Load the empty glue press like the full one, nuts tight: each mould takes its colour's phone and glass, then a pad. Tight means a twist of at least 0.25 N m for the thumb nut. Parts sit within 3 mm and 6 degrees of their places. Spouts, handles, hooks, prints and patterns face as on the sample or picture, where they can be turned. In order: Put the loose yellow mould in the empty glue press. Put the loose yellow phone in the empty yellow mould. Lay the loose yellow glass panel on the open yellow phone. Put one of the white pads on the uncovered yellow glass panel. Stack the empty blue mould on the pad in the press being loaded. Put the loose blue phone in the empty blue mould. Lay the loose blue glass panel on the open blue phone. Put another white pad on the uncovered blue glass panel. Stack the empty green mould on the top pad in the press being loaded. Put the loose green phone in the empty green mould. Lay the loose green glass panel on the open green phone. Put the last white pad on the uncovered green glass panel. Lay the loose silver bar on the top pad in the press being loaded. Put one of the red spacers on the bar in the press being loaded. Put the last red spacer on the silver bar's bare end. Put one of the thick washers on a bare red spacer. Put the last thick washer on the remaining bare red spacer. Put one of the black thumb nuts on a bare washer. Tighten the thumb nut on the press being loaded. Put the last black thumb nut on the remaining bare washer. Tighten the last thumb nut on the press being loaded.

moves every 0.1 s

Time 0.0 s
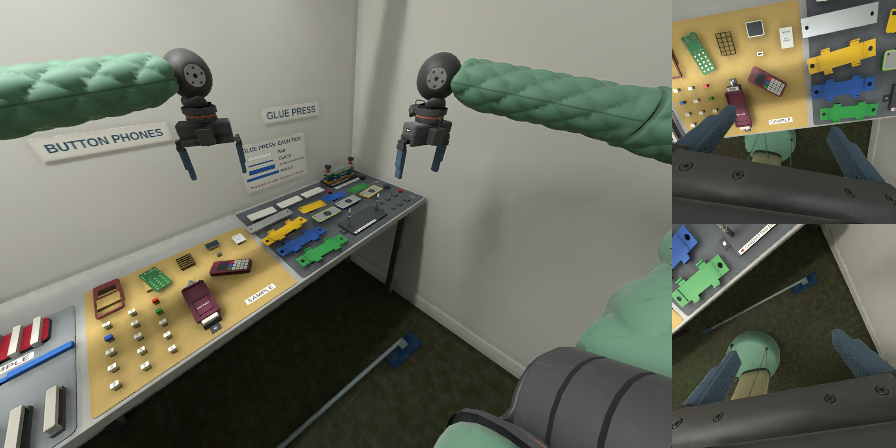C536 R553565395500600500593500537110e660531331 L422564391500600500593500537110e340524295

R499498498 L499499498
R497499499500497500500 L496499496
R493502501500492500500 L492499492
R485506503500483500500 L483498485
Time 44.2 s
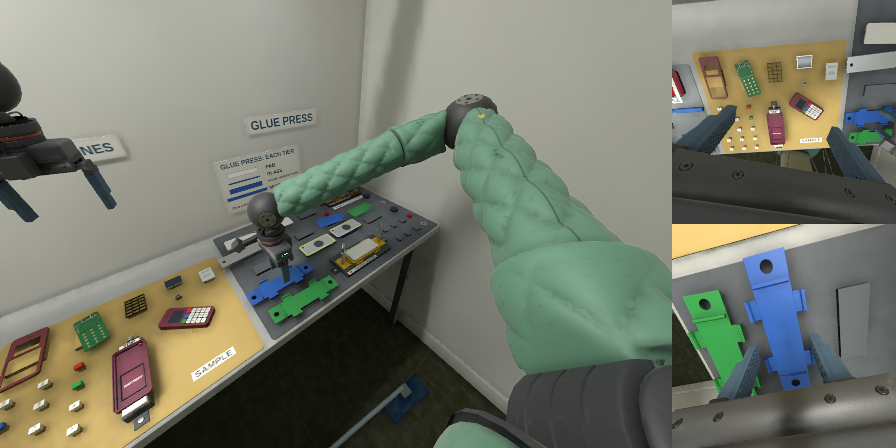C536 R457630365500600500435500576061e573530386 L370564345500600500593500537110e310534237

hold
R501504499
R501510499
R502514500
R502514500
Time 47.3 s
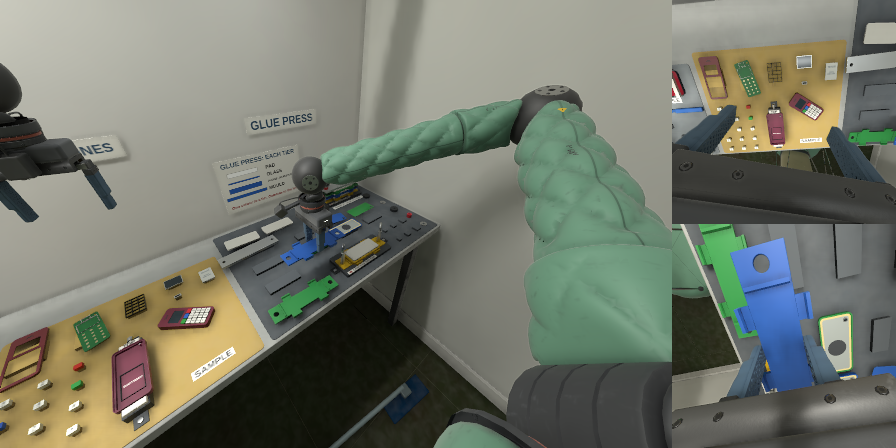C536 R485613379499600500436500577046e608526374 L370564345500600500593500537110e310534237

R552498526e546513480
R553499526e543514479
R552499525e539515479
R547499523e532512481
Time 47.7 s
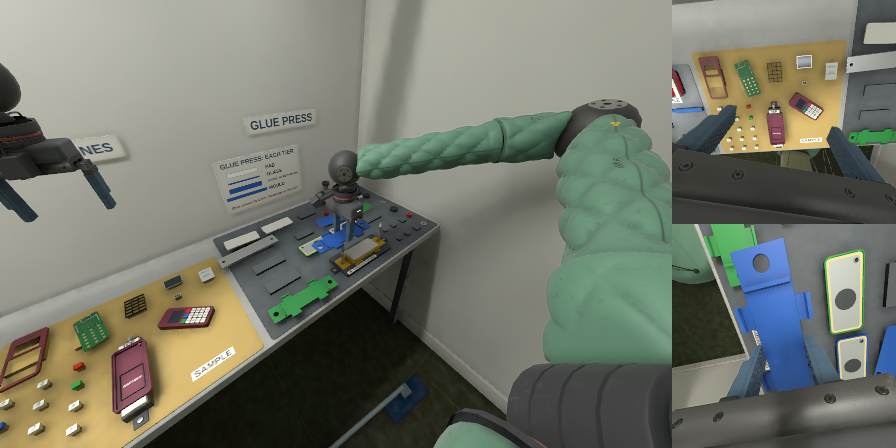C536 R506613389499600500436500577046e627531364 L370563345500600500593500537110e309534237

R544499522500501499500e529511482
R532500516e519509488
R519501509e509507495
R508501504e502503500
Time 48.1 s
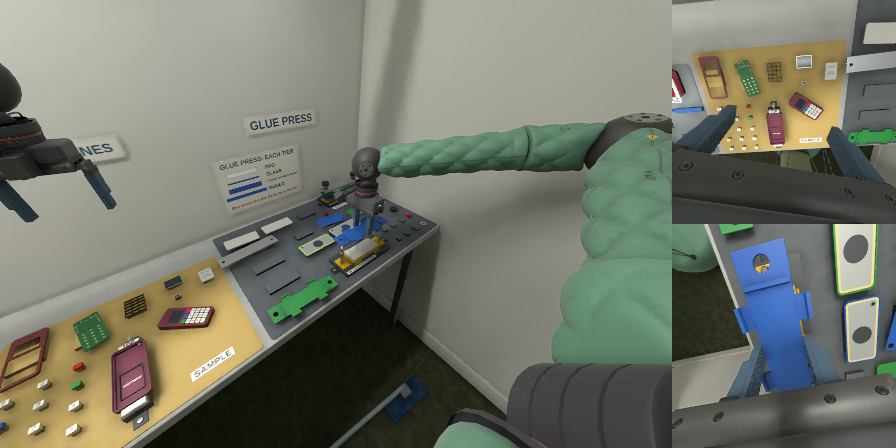C536 R520614397500600500436500577046e638535357 L370563345500600500593500537110e309534237

hold
hold
hold
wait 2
R499498498
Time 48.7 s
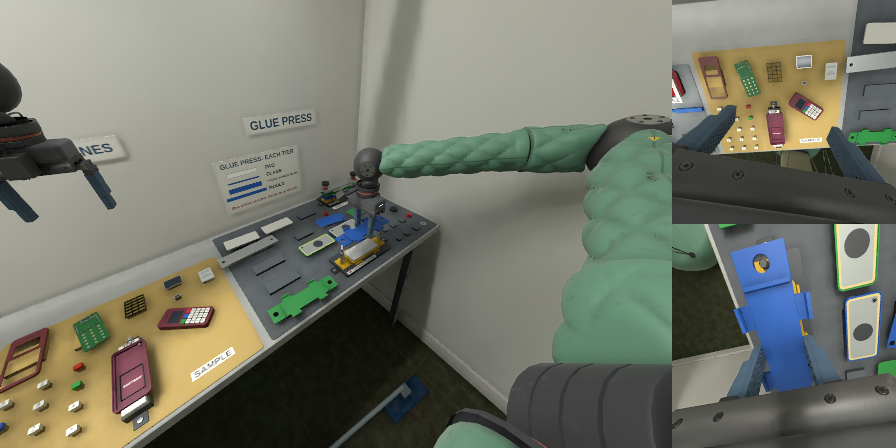C536 R520614397500600500436500577046e638536357 L370564345500600500593500537110e309534237

hold
hold
hold
R500506499
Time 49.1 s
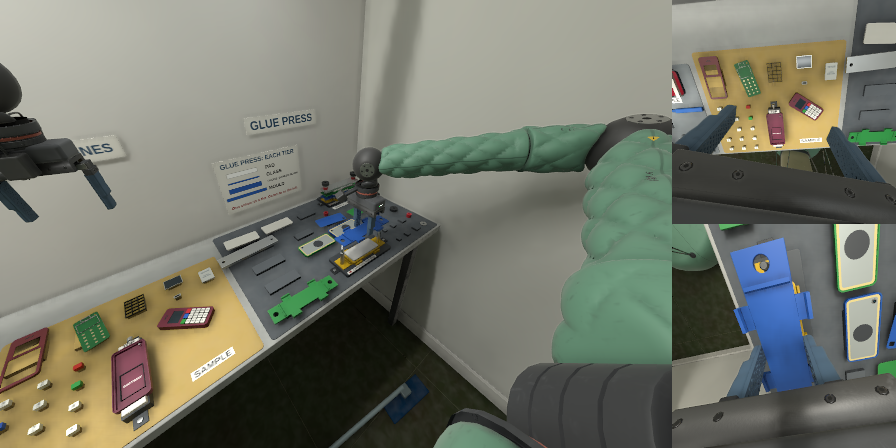C536 R520614397500600500436500577046e638535357 L370564345500600500593500538110e309534237

R500514499
R500524499
R500530499e491508509
R500530499e491508509
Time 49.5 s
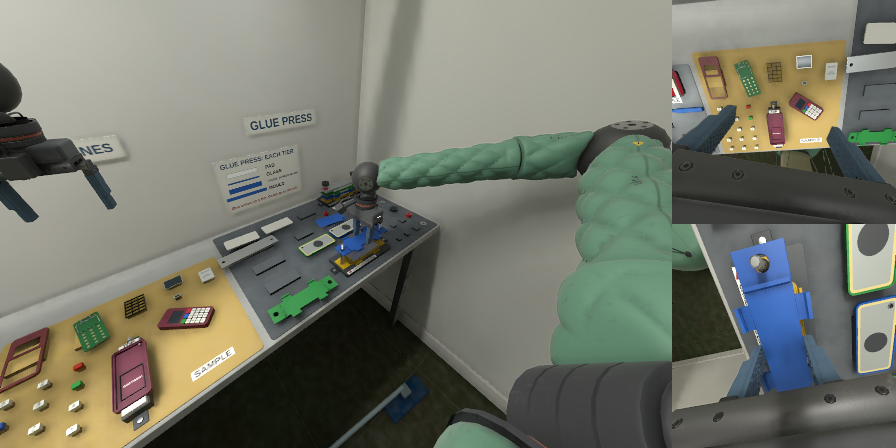C536 R520625397501600499436501577046e637538359 L370564345500600500593500538110e309534237

R500524499e492507508
R500517499e493507507
R500511499e494505506
R500507499e495503505
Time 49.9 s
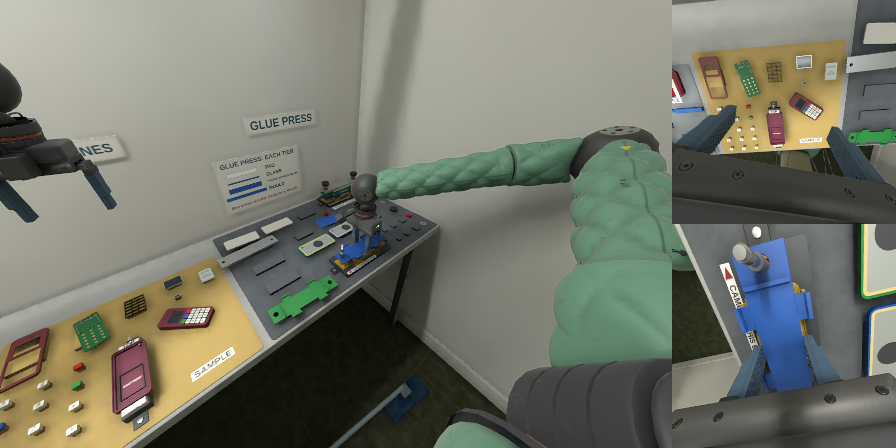C536 R520632397500600500436500577046e636541360 L370564345500600500593500538110e309534237

R500504498e494502505
R500502498e496502504
R500501499500500500513e496502504
Re495500504
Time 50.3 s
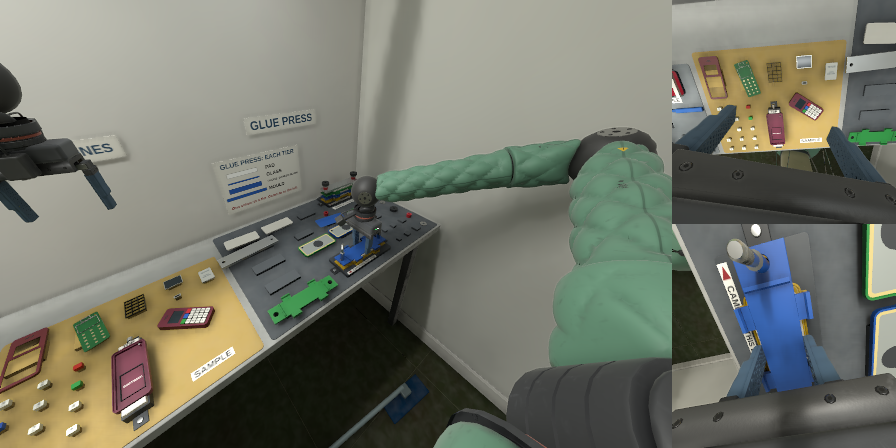C536 R520634397500600500436500577057e636542360 L370564345500600500593500538110e309534237

hold
hold
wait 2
R500491499
R500484500
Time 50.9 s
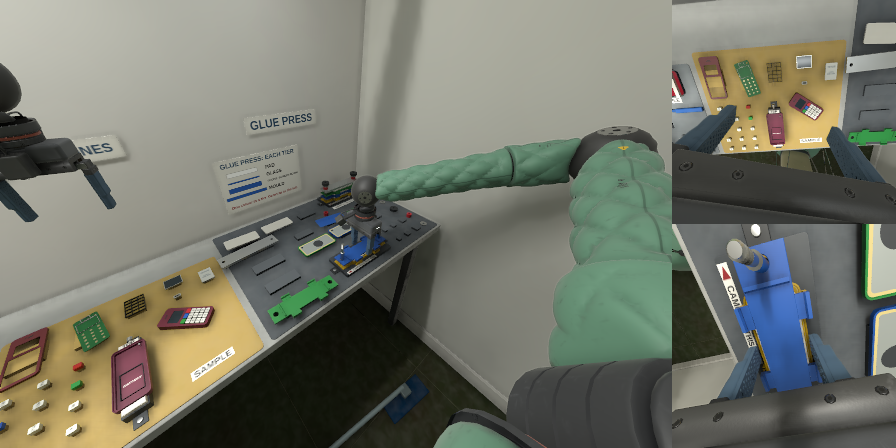C536 R520633397500600500436501577059e636541360 L370563345500600500593500538110e309534237

R496478510
R492479521500500500517
R487487534e475492517
R484497543e469494521
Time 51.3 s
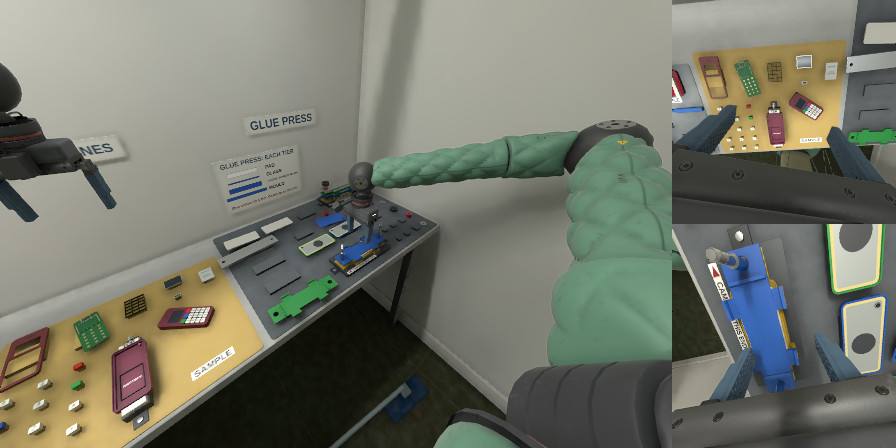C536 R517625406500600499436501577076e631538363 L370563345500600500593500537110e309534237

R483504545e465497523
R483506546e466500522
R485506541e466503521
R487506535e470505518
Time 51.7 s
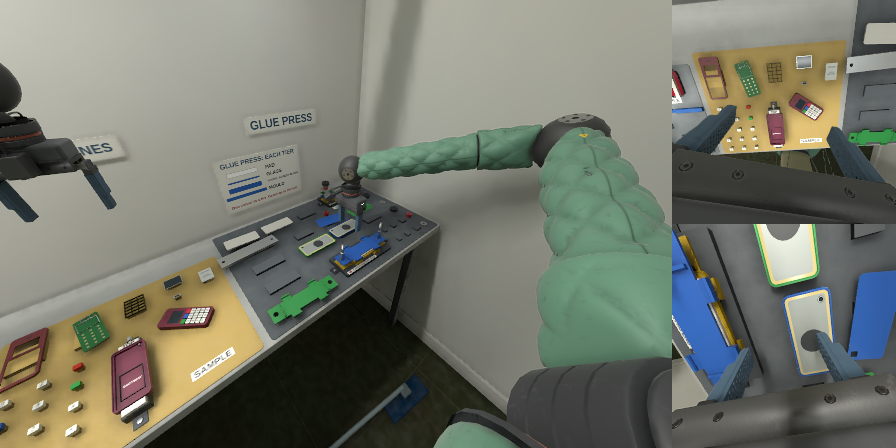C536 R510628424500600499436501577076e620537370 L370564345500600500593500538110e310534237

R491504525
R495502514
R499500506501499501500
hold
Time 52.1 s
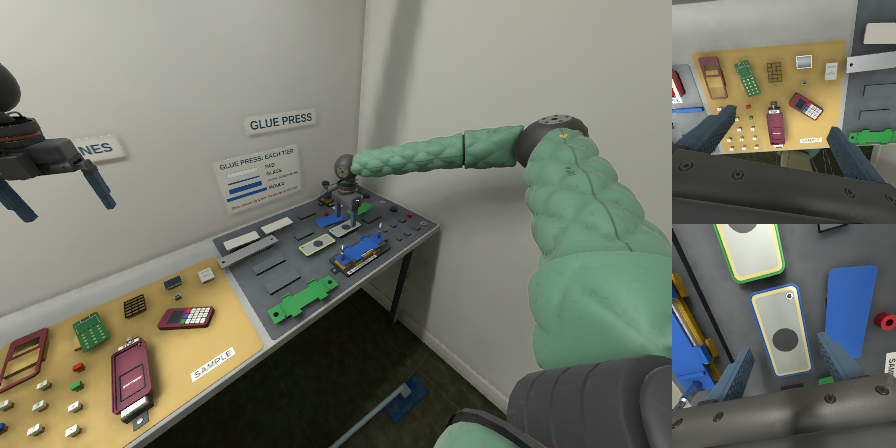C536 R508630431500600499436500577076e615538373 L370564345500600500593500538110e310534236

R501499499501500500500
hold
hold
hold
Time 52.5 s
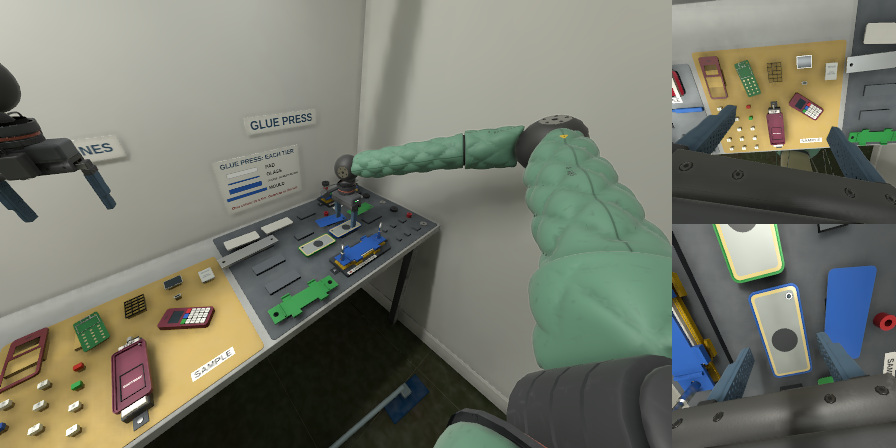C536 R508630432500600500436500577076e615539373 L370564345500600500593500538110e309534237

hold
hold
hold
R501498500
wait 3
R501504499
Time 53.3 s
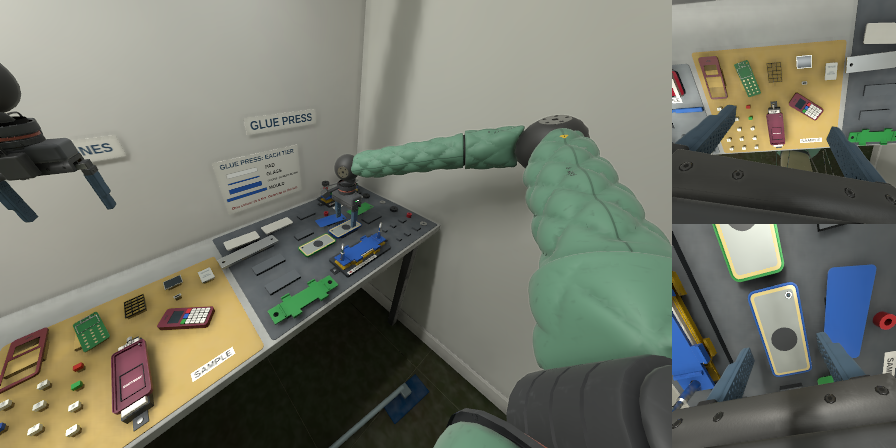C536 R508630432500600500436500577076e615539373 L370564345500600500593500538110e309534237

R501509499
R500513499
R500513499
R500510499
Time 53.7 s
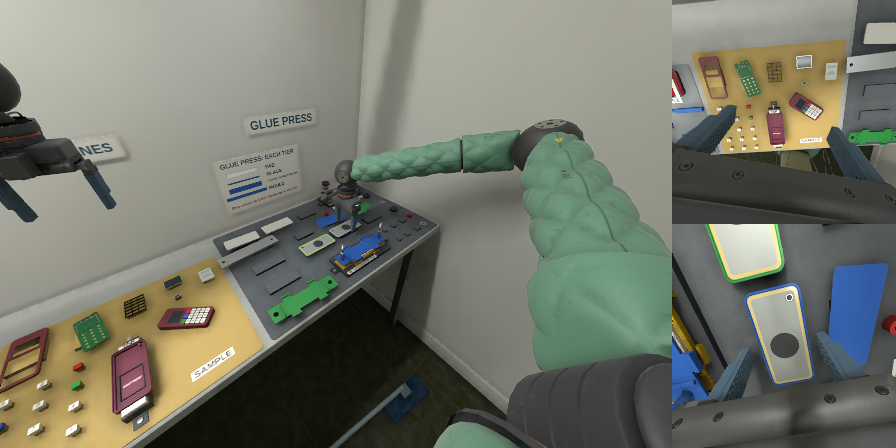C536 R508635432500600500436500577076e614541374 L370564345500600500593500538110e309534237

R501507499e491503505
R500504499
R500503499
hold
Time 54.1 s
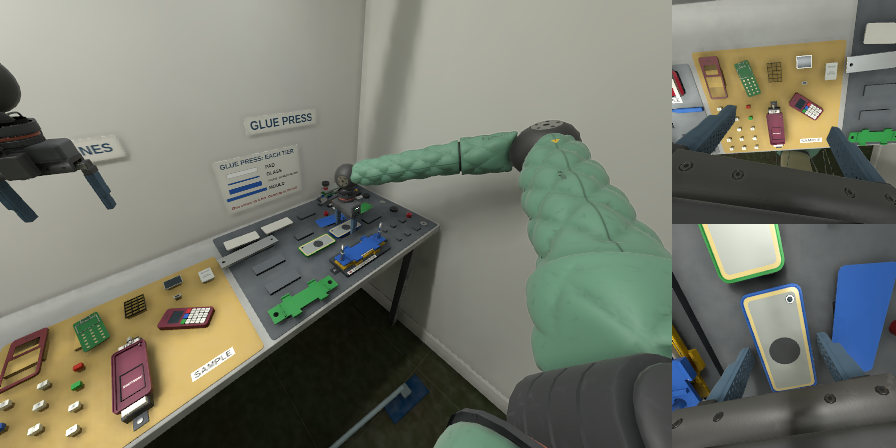C536 R508638432500600500436500577076e614541374 L370564345500600500593500538110e309534237

R501501499
R501500499500500500479
hold
R500498499
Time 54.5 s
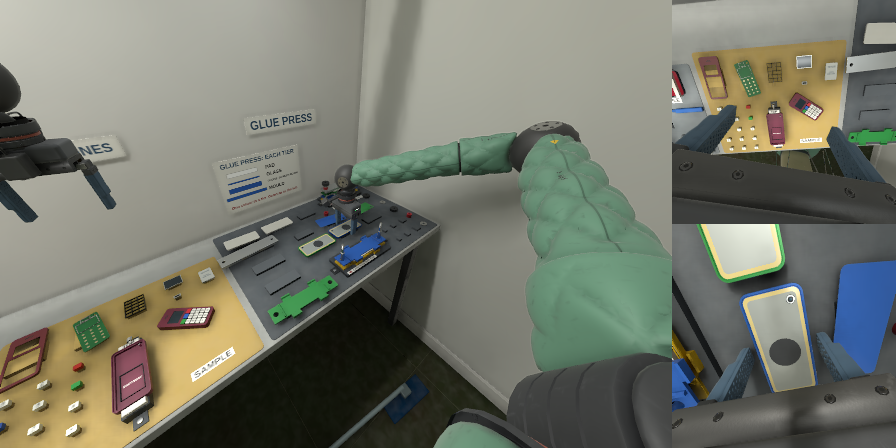C536 R508639432500600500436500577070e614542374 L370564345500600500593500538110e309534237

hold
hold
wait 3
R500489499
R501479498
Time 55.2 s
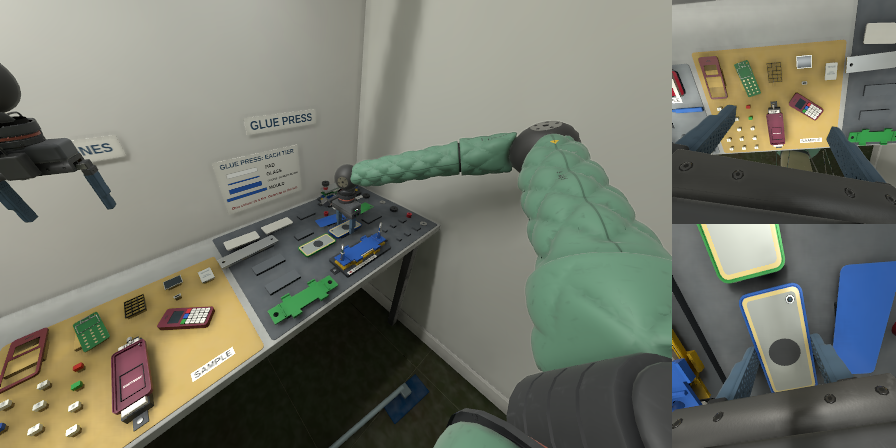C536 R508638432500600500436500577062e614541374 L370564345500600500593500538110e309534236

R503465492
R507458483e508485493
R511457470e516484488
R515462460e521488485
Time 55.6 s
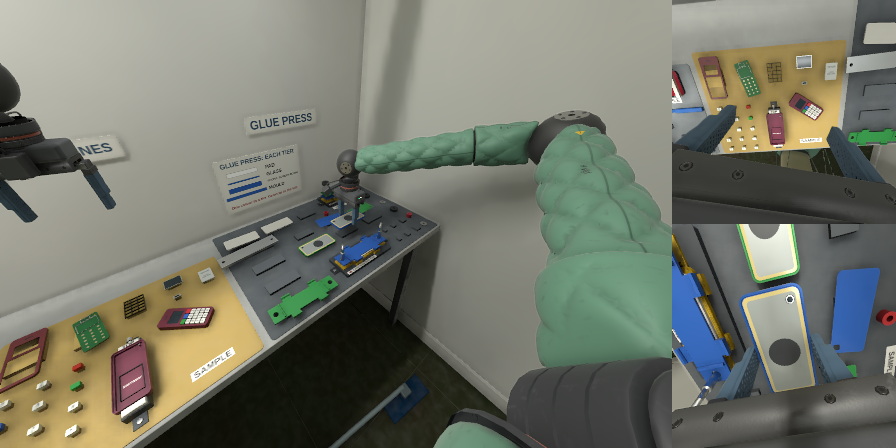C536 R510622425500600501436500577062e621535369 L370564345500600500593500538110e310534236

R517468454e525494483
R517472452e526497482
R517483453e523501484
R516493456e520504486
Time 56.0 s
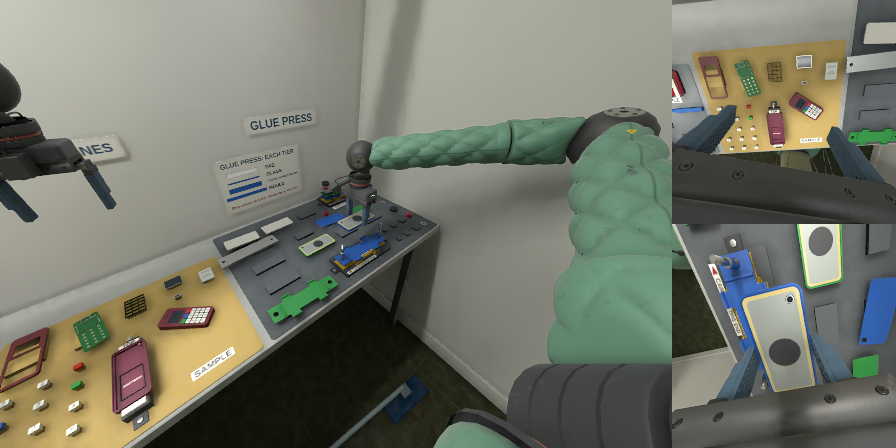C536 R517612407500600501436499577062e633534361 L370564345500600500593500537110e309534237

R512502466499501500500e513505491
R507505479
R503503491
hold
